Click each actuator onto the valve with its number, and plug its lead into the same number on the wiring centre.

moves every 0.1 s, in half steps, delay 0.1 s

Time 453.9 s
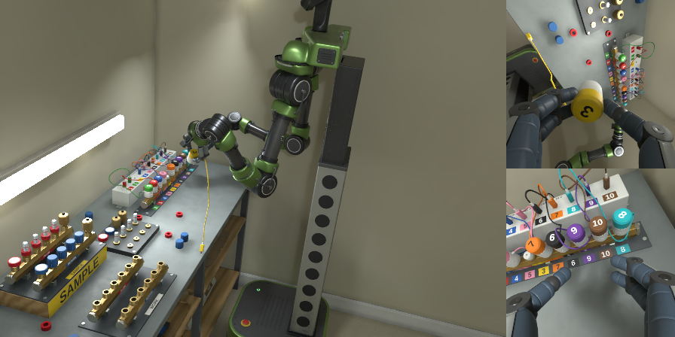C525 R459749812440579513539515591050t500466646i512533647m488533647e576713781 L462684661485586549431455557028t500521643i512476646m488476646e526709659

R585516548504498492500 L521438637516546505500
R556510529504500494500 L526456645512544505500
R531504516502500496500 L528472649510540505500
L532486651506538504500
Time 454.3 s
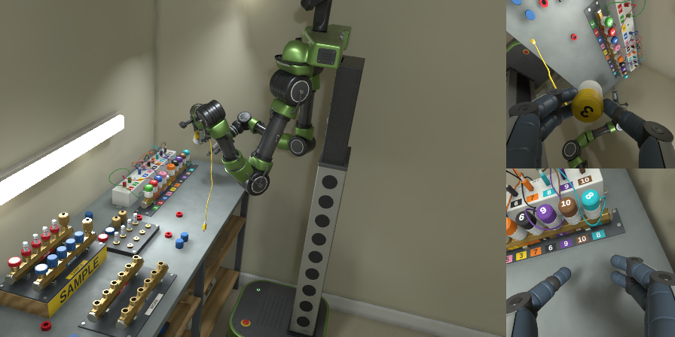C525 R473752820443581514538511592050t500466646i512533647m488533647e580712776 L465674681496581559448448568028t500521643i512476646m488476646e520708660

L536500650502536502500t500468484
L538510650498534502500
L540520648494530502500
R502498500 L539526640492526500500
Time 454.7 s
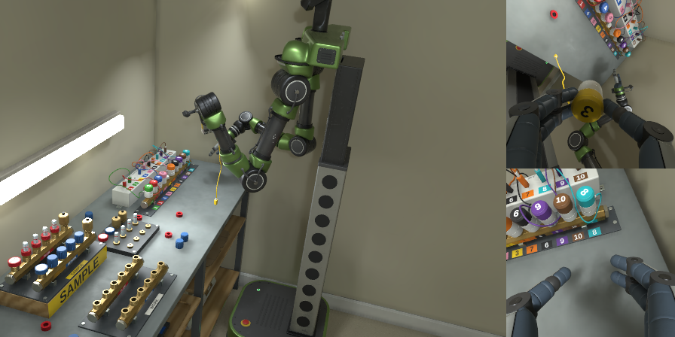C525 R475752821444582514538510592050t500466646i512533647m488533647e580712776 L469672701505580560462446575028t500521643i512476646m488476646e519709669

L537528628490524501500
L534528614490520501500
L531528600490518501500
L527526587490514499500
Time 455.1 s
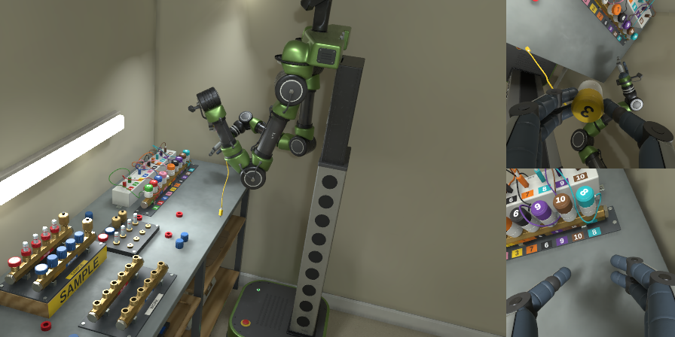C525 R475752821444582514538510592050t500466646i512533647m488533647e580712776 L475677724514583554475451583028t500521643i512476646m488476646e521710677

L524522573492512498500
L517514549494508498500
hold
hold
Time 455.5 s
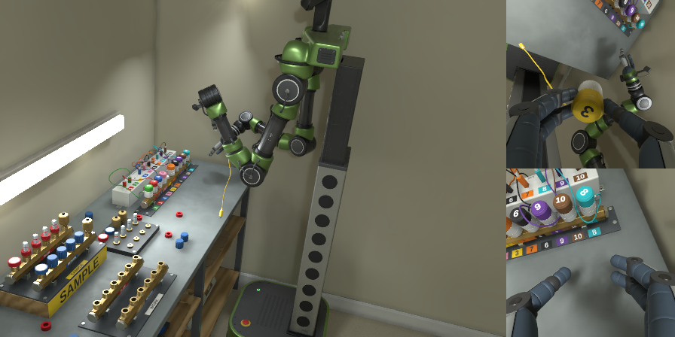C525 R475752821444582514538510592050t500466646i512533647m488533647e580712776 L478681737518586548481455587028t500521643i512476646m488476646e522710681

hold
hold
hold
hold
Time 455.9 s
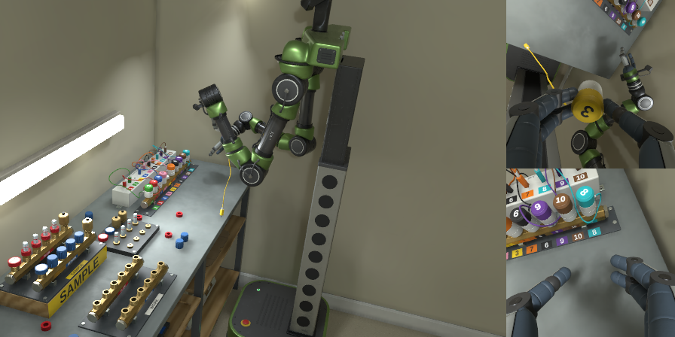C525 R475752821444582514538510592050t500466646i512533647m488533647e580712776 L479681738519586548481456588028t500521643i512476646m488476646e522710682

L502500498
hold
hold
hold
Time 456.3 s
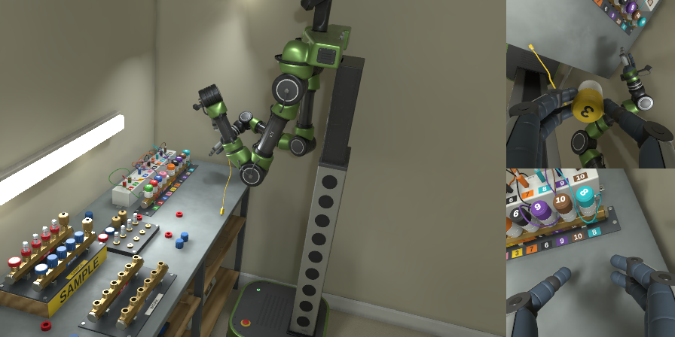C525 R475752821444582514538510592050t500466646i512533647m488533647e580712776 L479681738519586548481455588028t500521643i512476646m488476646e522710682

hold
hold
hold
hold
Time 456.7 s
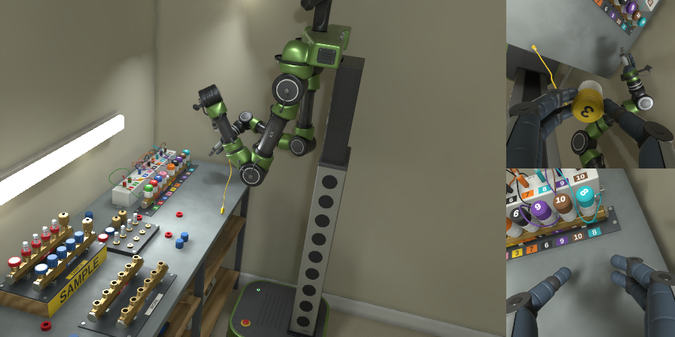C525 R475752821444582514538510592050t500466646i512533647m488533647e580712776 L479681738519586548481455588028t500521643i512476646m488476646e522710682

Lt500468485i500533484m500533484
hold
hold
hold
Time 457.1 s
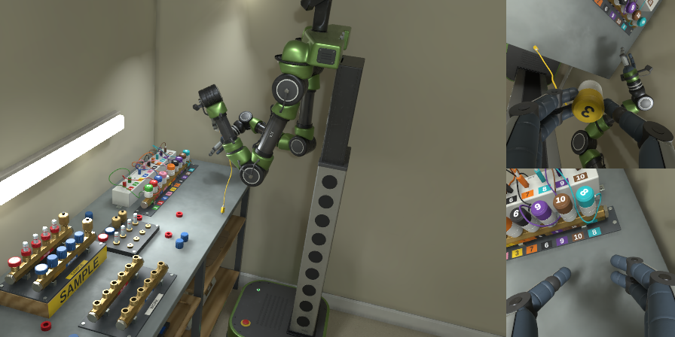C525 R475752821444582514538510592050t500466646i512533647m488533647e580712776 L479681738519586548481455588028t500522644i512477646m488477646e522710682

hold
hold
hold
hold
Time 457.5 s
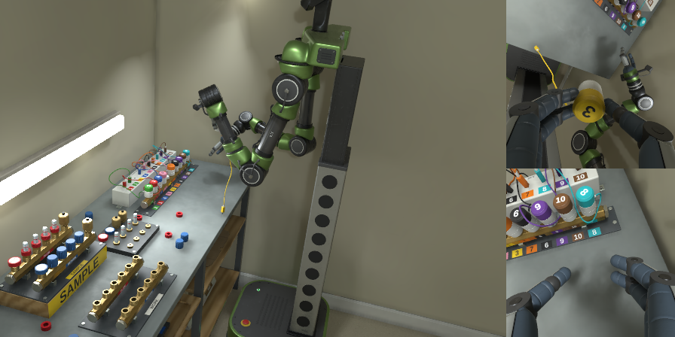C525 R475752821444582514538510592050t500466646i512533647m488533647e580712776 L479681738519586548481455588028t500522644i512477645m488478645e522710682

hold
hold
hold
L474502499496496500500
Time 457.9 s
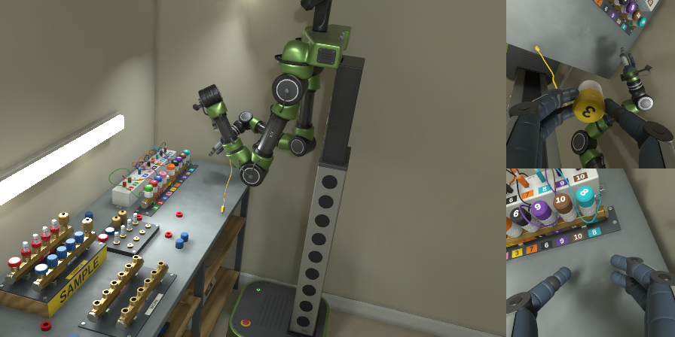C525 R475752821444582514538510592050t500466646i512533647m488533647e580712776 L479681738519586548481455588028t500522644i512478645m488478645e522710682

L444506503490492501500
L404512509484486501500
L379520516480482501500
L365534525478478499500
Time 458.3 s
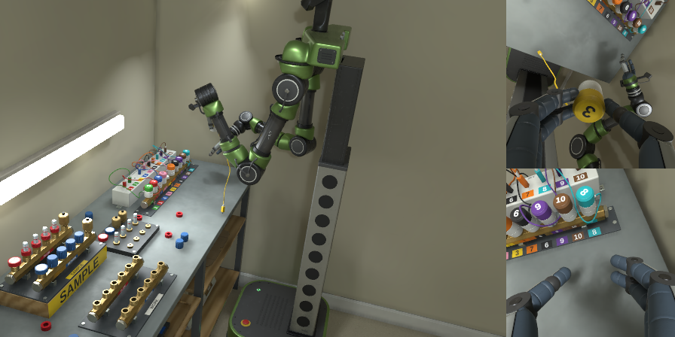C525 R475752821444582514538510592050t500466646i512533647m488533647e580712776 L472682738517588545479459589028t500522644i512478645m488478645e517708683

L364548535476478501500
L372562547476476501500
L383576556476476501500
L393588564476476501500
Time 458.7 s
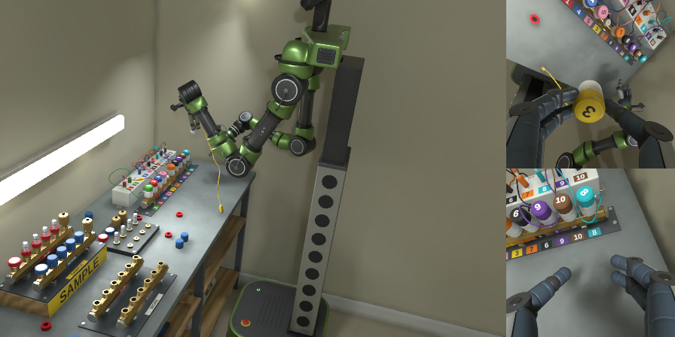C525 R474752821444582514538510592050t500466646i512533647m488533647e580712776 L451689743514592536468470590028t500522644i512478645m488478645e507704688

L404598569476476501500
L418608572476476501500
L428616574476476501500
L440624573476476503500
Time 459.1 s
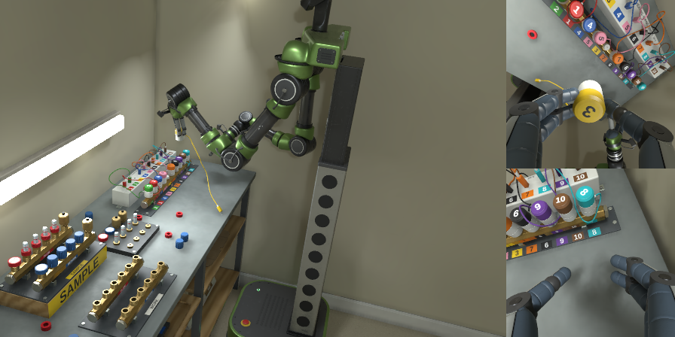C525 R475752821444582514538510592050t500466646i512533647m488533647e581712776 L435703753511596525457482588028t500522644i512478645m488478645e502700694

L450628573476476503500
L460634572476476503500
L466636568476478501500
L473638561476478501500
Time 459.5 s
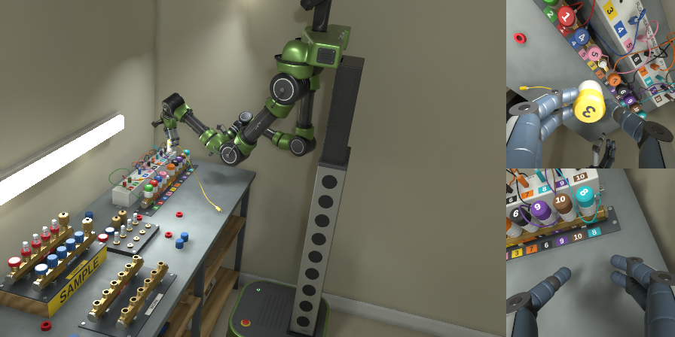C525 R475752821444582514538510592050t500466646i512533647m488533647e581712776 L426723764509599514446493584028t500522644i512478645m488478645e501698701

L479636553476478501500t500466483i500531485m500531485
L486622539480482503500
L491606526486486503500
L497588514
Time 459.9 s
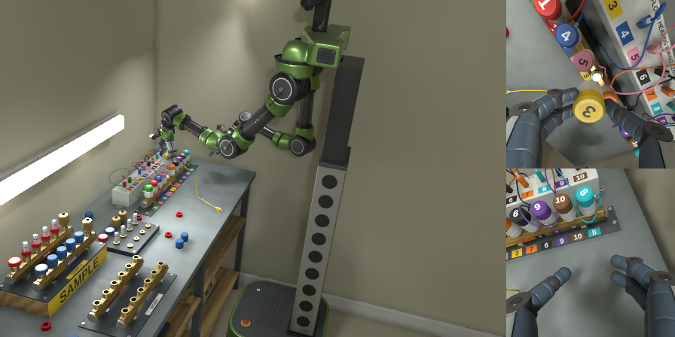C525 R475752821444582514538510592050t500466646i512533647m488533647e581712776 L422744772509600502437504578028t500522644i512478645m488478645e499693708

L500574508
L502550504
hold
hold
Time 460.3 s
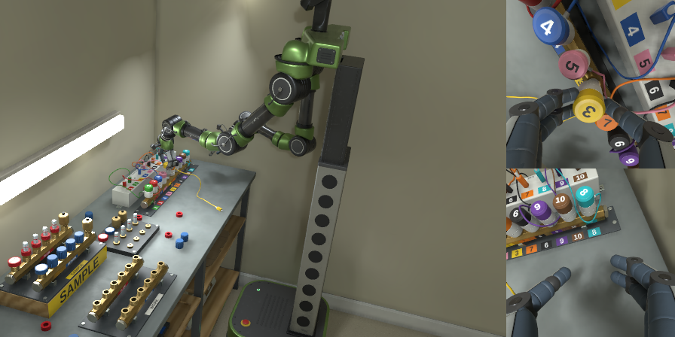C525 R475752821444582514538510592050t500466646i512533647m488533647e581712776 L421756774508600499434506575028t500522644i512478645m488478645e497691711

hold
hold
hold
hold
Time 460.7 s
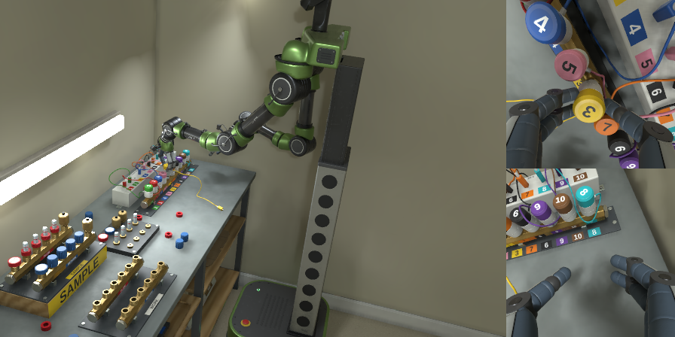C525 R475752821444582514538510592050t500466646i512533647m488533647e581712776 L421758775508600499434506575028t500522644i512478645m488478645e497691711

hold
hold
L500502496504500504500
L500506494508500506500
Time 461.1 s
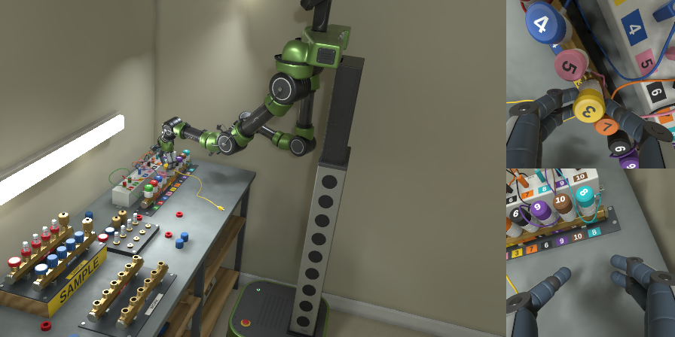C525 R475752821444582514538510592050t500466646i512533647m488533647e581712776 L421758775508600499434506575028t500522644i512478645m488478645e497691711

L500514494508500506500
L500522494
L502530496504500502500
L502538498
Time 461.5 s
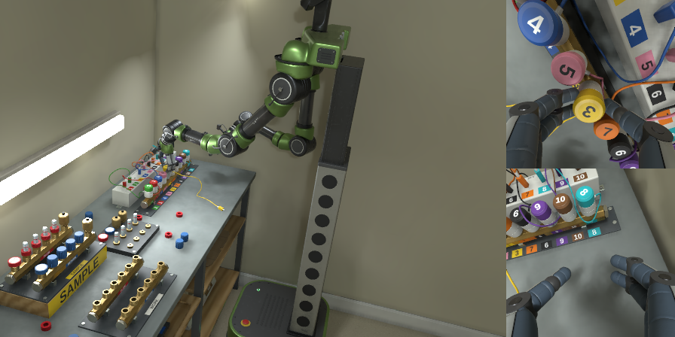C525 R475752821444582514538510592050t500466646i512533647m488533647e581712776 L421760774505600503434502575028t500522644i512478645m488478645e499693709

L502542498
L502540498
L504540496t500464479i500529488m500529488
hold
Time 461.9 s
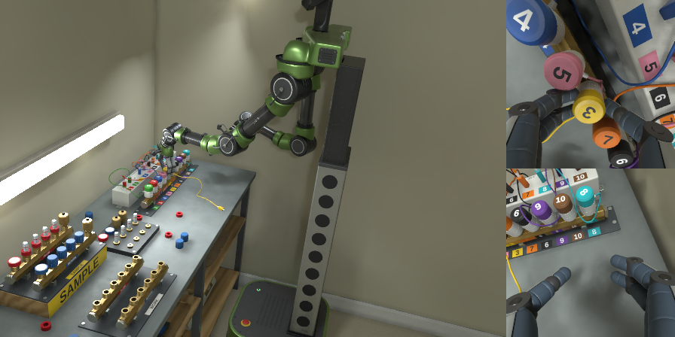C525 R475752821444582514538510592050t500466646i512533647m488533647e580712776 L420763775504600504434500575027t500522644i512478644m488478644e498692709

hold
L504534494
L504522494
L504510492
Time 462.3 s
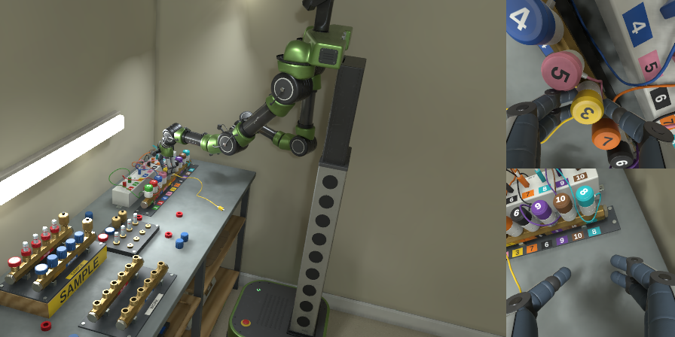C525 R475752821444582514538510592050t500466646i512533647m488533647e580712776 L420763775505600504434500575027t500520643i512476644m488476644e497691710

L504500494
L504492494
L504492494
L504492494
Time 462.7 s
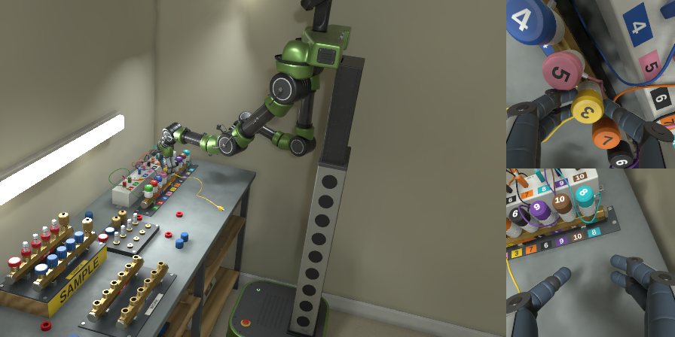C525 R474752821445582514538510592050t500466646i512533647m488533647e580713776 L420763775506600503434502575028t500521643i512476645m488476645e498692710

hold
hold
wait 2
L502496496t500481492i500516495m500516495
L502498498500500500500t500499500i500501500m500501500
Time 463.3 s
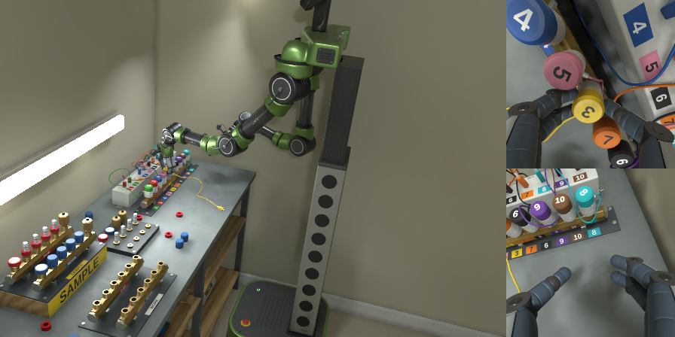C525 R475752821444582514538510592050t500466646i512533647m488533647e581712776 L420763775505600503434501575028t500521643i512477645m488477645e499693709

Lt500501500i500499500m500499500
L500500498t500502500i500497500m500497500
Lt500502500i500496500m500496500
Lt500502500i500496500m500496500
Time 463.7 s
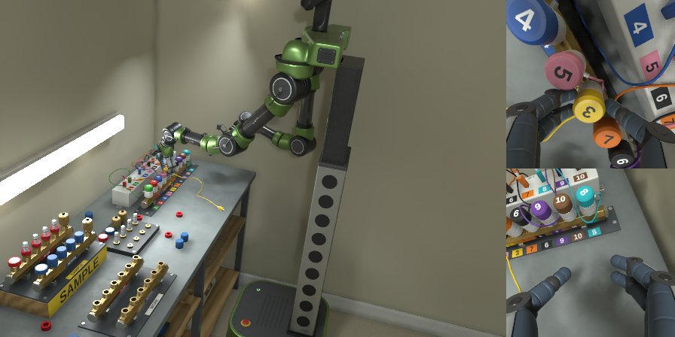C525 R475752821444582514538510592050t500466646i512533647m488533647e581712776 L421763775506600503434501575034t500525644i512475645m488475645e498692709

Lt500502500
Lt500503500
Lt500504501i500498501m500498501
Lt500504501i500498501m500498501
L502494498t500504501i500498501m500498501
L502474498
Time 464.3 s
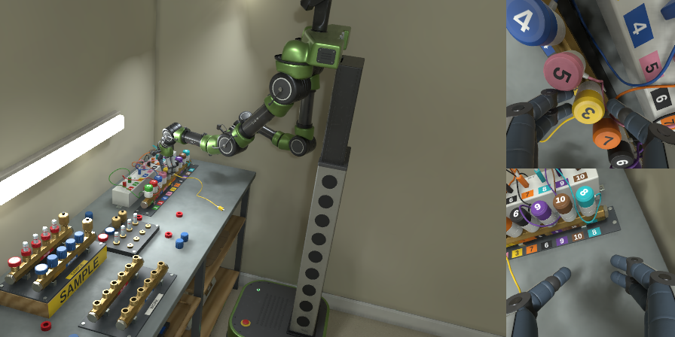C525 R475752821444582514538510592050t500466646i512533647m488533647e581712776 L420763775506600503434501575043t500530645i512470646m488470646e498692709

L504450498500502500500i500499500m500499500
L510430493498510494500
L519422489497520486500t500497500i500504500m500504500
L539432476495530480500t500489500i500512500m500512500
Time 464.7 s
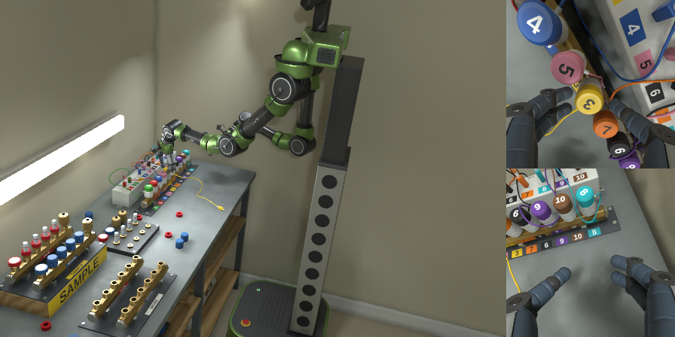C525 R475752821444582514538510592050t500466646i512533647m488533647e581712776 L421758775506600503435502576046t500532645i512469646m488469647e499693709

L558450465495536476500
L580478454495540474500t500497500i500503500m500503500
L593500447495542472500t500484495i500512496m500513496
L601520443492542470500t500498500i500502500m500502500
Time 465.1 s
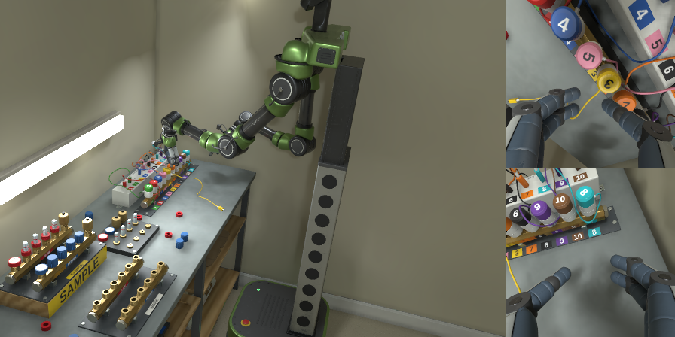C525 R475752821444582514538510592050t500466646i512533647m488533647e581712776 L428749770517599498449510586027t500523645i512479646m488479647e499694707

L605532440492542470500t500486495i500512496m500512496
L605540440492542470500t500504503i500498502m500497502
L605544442494544470500t500494499i500504499m500505499
L605548442494544470500t500507503i500495502m500495502
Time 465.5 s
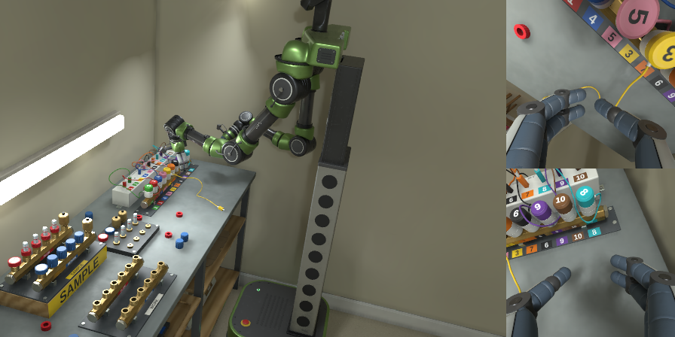C525 R475752821444582514538510592050t500466646i512533647m488533647e581712776 L444753762530595489472519594010t500513642i512487644m488487644e504699703

L605550442494544470500
L605552442492542470500
L605552442493542472500i500498501
L607550442493542472500
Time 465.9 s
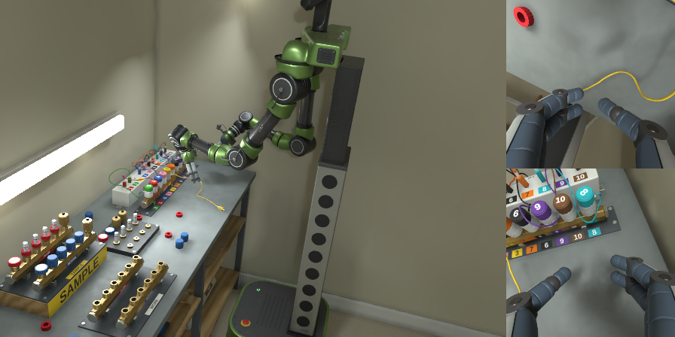C525 R475752821444582514538510592050t500466646i512533647m488533647e580712776 L460761753540589478498525597020t500519645i512483646m488483646e510702699

L607548440495542472500
L605544442494542470500
L601540445495540472500
L588532451495534476500
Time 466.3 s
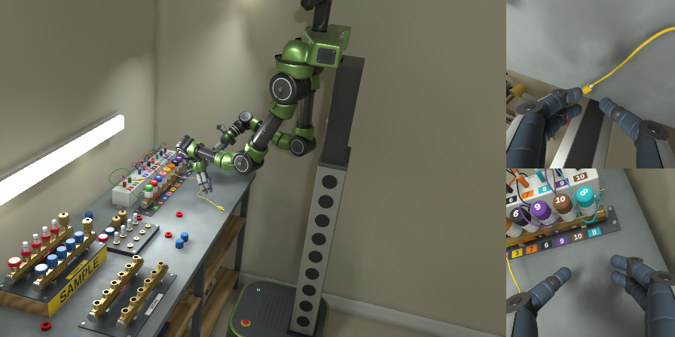C525 R475752821444582514538510592050t500466646i512533647m488533647e580712776 L477768744546581465523526594021t500520645i512481647m488482646e516706696

L570524460495528480500
L545512476
L525506487
hold
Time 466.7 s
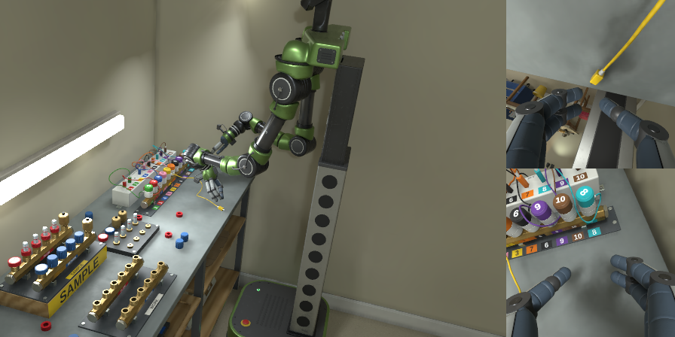C525 R475752821444582514538510592050t500466646i512533647m488533647e580712776 L489772737549575455541525588021t500520645i512481647m488482646e521707695

hold
hold
hold
L500516498
L500534498500502500500
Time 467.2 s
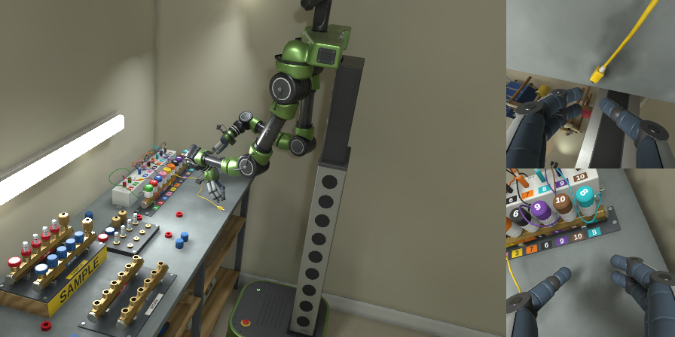C525 R475752821444582514538510592050t500466646i512533647m488533647e580712776 L490773737549574455543525587021t500520645i512481647m488482646e521708694

L498546498
L500548498
L500544498
L502536498
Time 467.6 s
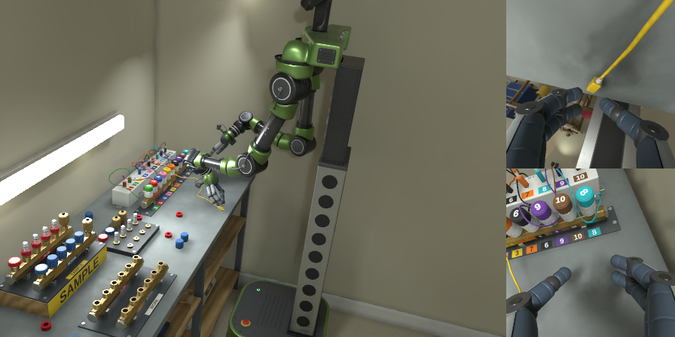C525 R475752821444582514538510592050t500466646i512533647m488533647e580712776 L490778737549574454543525587021t500520645i512481647m488482646e519707696

hold
L502512498
hold
Lt500498501i500504500m500503500
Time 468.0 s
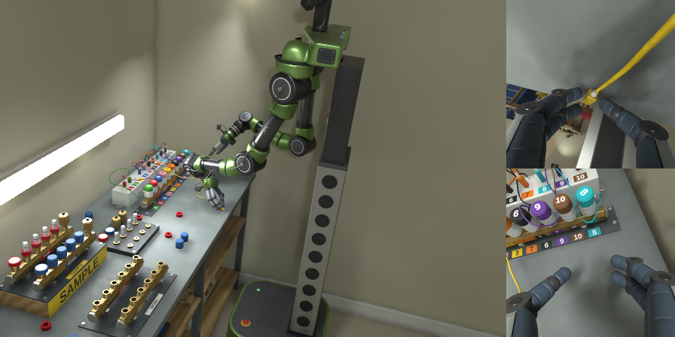C525 R475752821444582514538510592050t500466646i512533647m488533647e580712776 L490783737549574454544525586020t500519645i512481647m488482646e518706697

Lt500497501i500505500m500504500
Lt500497501i500505500
Lt500496500i500505500m500504500
Lt500496500i500505500m500504500
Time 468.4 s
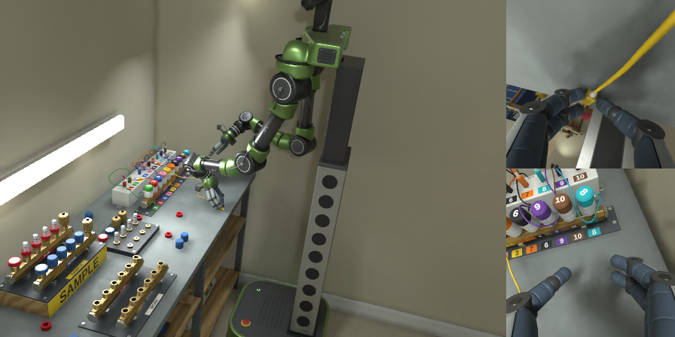C525 R475752821444582514538510592050t500466646i512533647m488533647e580712776 L489783737549574454544525587013t500515645i512485647m488485646e518706697

Lt500496500i500505500m500504500
Lt500499500i500505500m500504500
Lt500502500i500500499m500504500
Lm500504500
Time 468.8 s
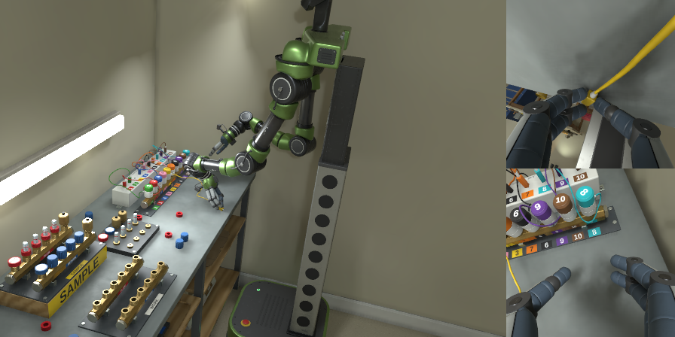C525 R475752821444582514538510592050t500466646i512533647m488533647e580712776 L489783737549574454543525586007t500512645i512487647m488489646e518706697

Lt500501500m500504500
Lm500504500
Lt500494498i500505499m500505498
Lt500479489i500517493m500516492
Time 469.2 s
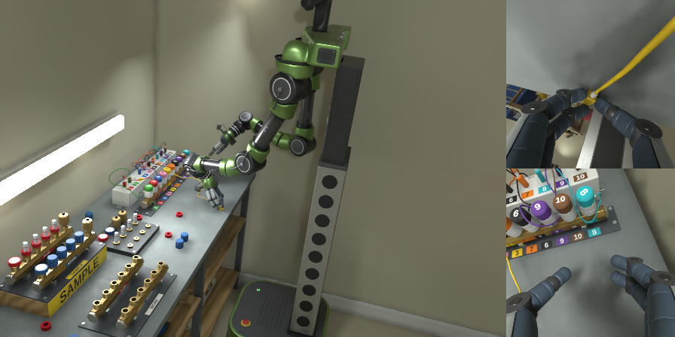C525 R475752821444582514538510592050t500466646i512533647m488533647e580712776 L489783737549574454544525586007t500514645i512487646m488492647e518706697

Lt500467478i500526486m500527484
Lt500467476i500530483m500526484
Lt500471480i500531482m500519488
Lt500473483i500533482
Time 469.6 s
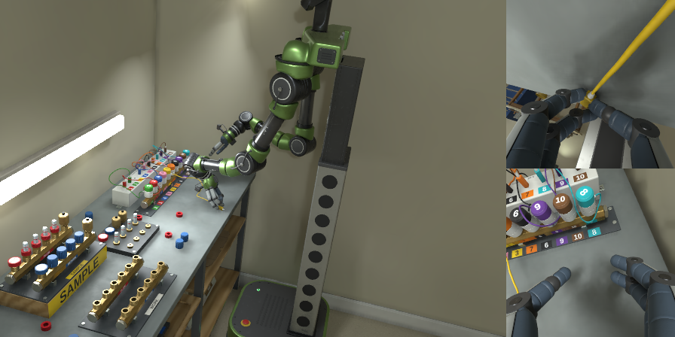C525 R475752821444582514538510592050t500466646i512533647m488533647e580712776 L489783737549574454544525586000t500506641i512486646m488504641e518706697

Lt500474483i500533481m500516490
hold
hold
L502474498502498504500
L500444498504498508500
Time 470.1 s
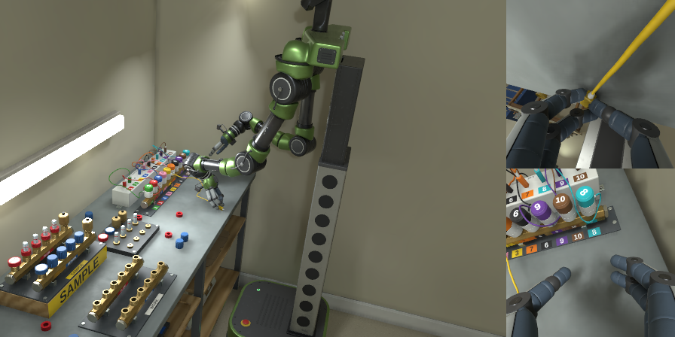C525 R475752821444582514538510592050t500466646i512533647m488533647e580712776 L489783737549574454543525586000t500506641i512487646m488504641e518706697

L490404505511496517500t500476485i500532482m500514491
L477378511516494529500t500481490i500528485m500510494
L457368520520494535500t500485493i500524488m500506496
L439370529522492539500t500482491i500527486m500509495
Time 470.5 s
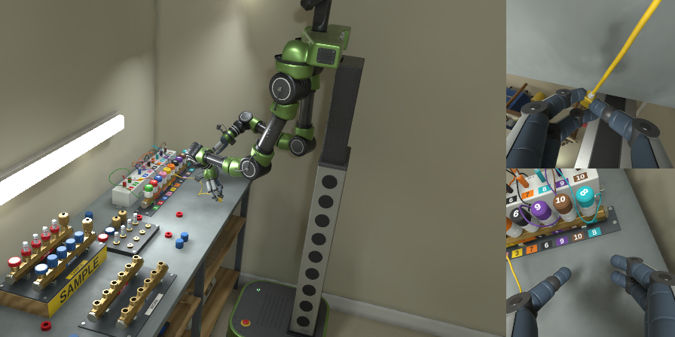C525 R475752821444582514538510592050t500466646i512533647m488533647e580712776 L488772738543580458540524588000t500507641i512487646m488504641e523709693

L422380538522492539500t500477487i500530484m500513492
L408390545522492541500t500474484i500532481m500515490
L398400547522492541500t500473483i500534480m500516489
L392406548522492539500m500516489
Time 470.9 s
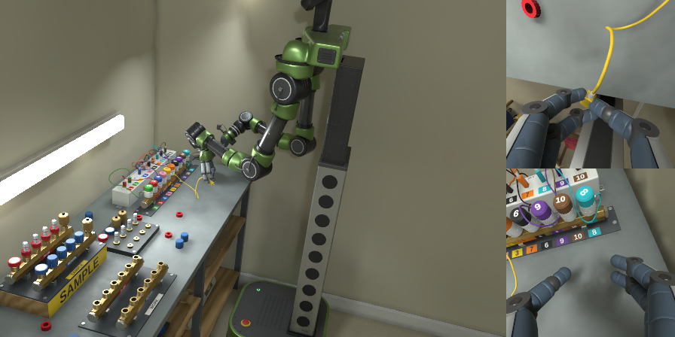C525 R475752821444582514538510592050t500466646i512533647m488533647e580712776 L474752744524593471530521593000t500507642i512487646m488504641e524709692

L386412546522492539500t500478487i500531482m500512492
L384418544520492539500t500483491i500527485m500508495
L378424542520492541500t500488495i500523489m500504498
L376430541522492541500t500493498i500520491m500501500
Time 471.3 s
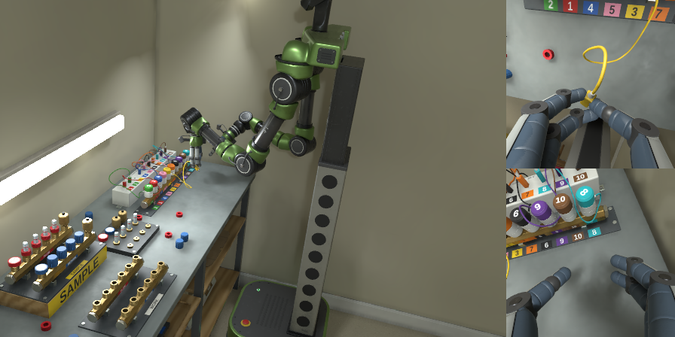C525 R475752821444582514538510592050t500466646i512533647m488533647e580712776 L456739752506598483522516596000t500507642i512487646m488504641e517706695

L372434537522492541500t500492497m500502499
L370440533522492541500t500489495i500521490m500504498
L365446529522492541500t500484492i500523488m500507496
L363452527522492541500t500480489i500526486m500510494
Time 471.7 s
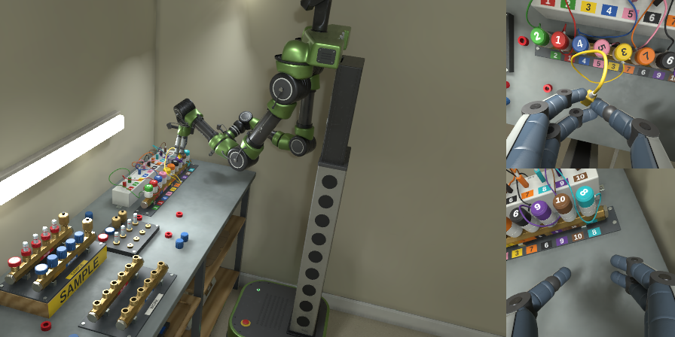C525 R475752821444582514538510592050t500466646i512533647m488533647e580712776 L436729758485599494515509598000t500509643i512487646m488503642e510703699

L361464521522492541500t500477487i500529484m500512492
L357474514522492543500t500475484i500532481m500514490
L356494506524492545500t500472482i500534479m500516489
L360514495524492545500
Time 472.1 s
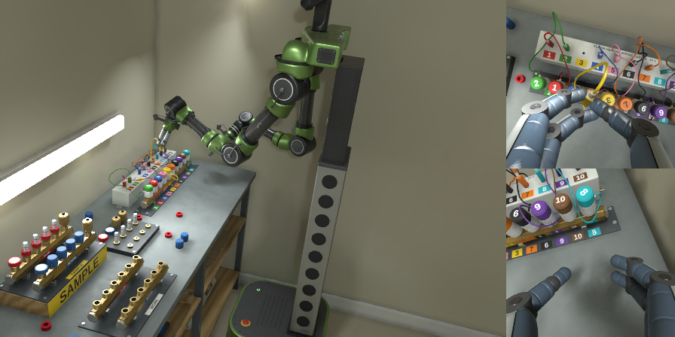C525 R475752821444582514538510592050t500466646i512533647m488533647e580712776 L413724762465593504510500599000t500507643i512487646m488505641e503699701

L375544489524492545500
L397574479524492545500i500535478
L427606478524492545500
L455628476524492543500
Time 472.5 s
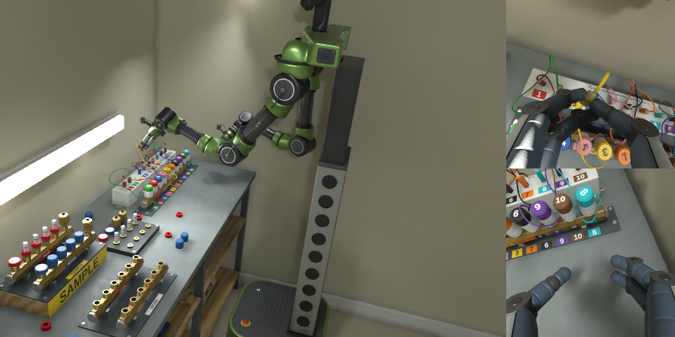C525 R475752821444582514538510592050t500466646i512533647m488533647e581712776 L393730761444582513508489599000t500507642i512487646m488506640e500698698

L477634479520492537500
L493628482516492529500
L499608486509494520500
L503586490t500475485i500534479m500513491
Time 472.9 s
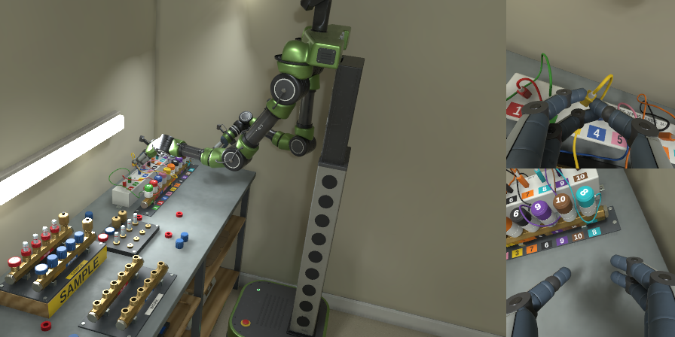C525 R475752821444582514538510592050t500466646i512533647m488533647e581712776 L388749759429568519507480598000t500507642i512487646m488506640e504701695

L504554494t500480489i500530482m500509494
Lt500486494i500527486m500506497
Lt500491497i500522488m500501499
Lt500492498i500521490m500501500
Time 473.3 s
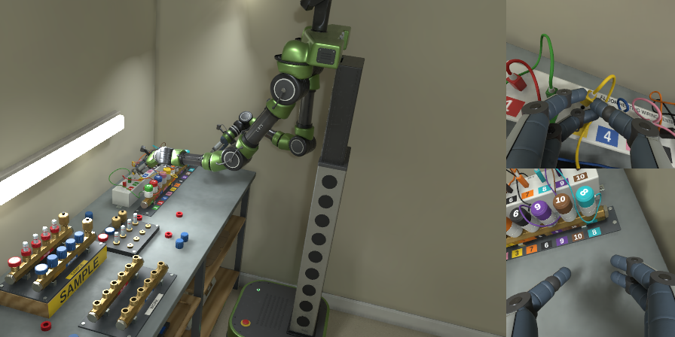C525 R475752821444582514538510592050t500466646i512533647m488533647e580712776 L388758758427566519507480598000t500508643i512487646m488505641e503701695

hold
Lt500490496i500520490
Lt500488494i500520490m500503498
L502498500502500500500
